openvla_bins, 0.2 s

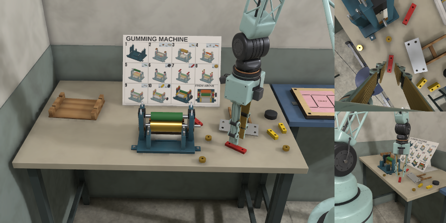R 249 83 1237, -1 84 55, 63 -42 65, 34. Base. Camera 1627, 1 -84 -55

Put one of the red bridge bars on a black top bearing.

129 131 130 128 128 128 50 128 128 128
